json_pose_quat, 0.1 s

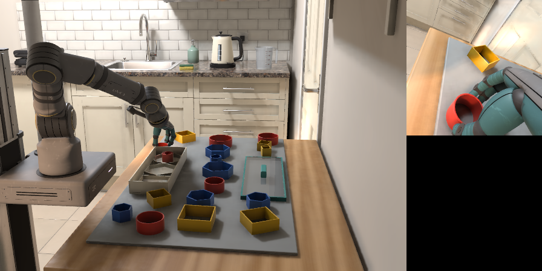R 350 135 34, -21 12 -97, 49 87 0, 39, tips 13 14 104, 18 66 105, 3 65 105. Base. Camera 662 -1255 487, -12 95 -28, 99 12 -1
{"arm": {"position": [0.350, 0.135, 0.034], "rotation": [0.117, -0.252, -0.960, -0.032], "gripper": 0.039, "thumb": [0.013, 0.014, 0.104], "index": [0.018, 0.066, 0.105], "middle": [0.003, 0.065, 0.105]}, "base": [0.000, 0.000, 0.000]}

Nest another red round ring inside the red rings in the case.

{"arm": {"position": [0.350, 0.135, 0.057], "gripper": 0.024, "thumb": [0.013, 0.021, 0.104], "index": [0.018, 0.060, 0.104], "middle": [0.003, 0.061, 0.105]}}
